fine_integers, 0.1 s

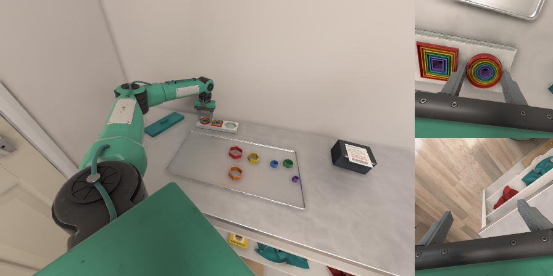R 430 -444 266, 0 0 -100, 0 100 0, 110. L 611 639 37, -1 0 -100, -55 84 0, 59. Base. Head 48 41. Camera 111 63 551, 51 56 -66, 74 -67 0
43014,-44389,26557,1,-31393,-4,11000,61149,63905,3743,8932,-30033,-20,5909,0,0,0,8362,7120

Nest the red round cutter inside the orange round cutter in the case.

43016,-44393,26552,0,-31403,-9,11000,61097,63931,3329,8933,-30050,-8,5531,-8,-6,-4,8348,7119
